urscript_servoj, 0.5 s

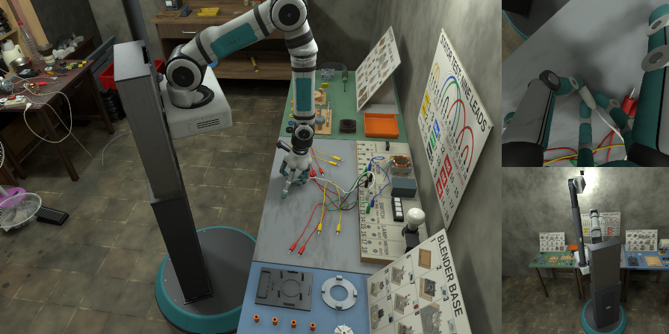R joints 19 57 121 5 9 1, 381 -105 16, -12 6 -99, 90 -41 -13, 24, tips 0 -19 145, 103 -34 137, 12 16 146, -12 17 146, -107 -35 135. Torso joints 840. Base. Camera -13 -1097 1017, 17 74 -66, 96 -28 -7
servoj([0.3288, 0.9897, 2.1176, 0.0901, 0.1641, 0.0118])
rq_move(216)
set_thumb([0.000, -0.019, 0.145])
set_index([0.103, -0.034, 0.137])
set_middle([0.012, 0.016, 0.146])
set_ring([-0.012, 0.017, 0.146])
set_little([-0.107, -0.035, 0.135])
set_torso([0.840])
set_base([0.000, 0.000, 0.0000])

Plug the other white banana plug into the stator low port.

servoj([0.3666, 1.0316, 1.9983, 0.1400, 0.4028, 0.0406])
rq_move(219)
set_index([0.102, -0.033, 0.138])
set_middle([0.011, 0.015, 0.145])
set_ring([-0.012, 0.016, 0.145])
set_little([-0.106, -0.035, 0.135])
set_base([0.000, 0.000, -0.0002])
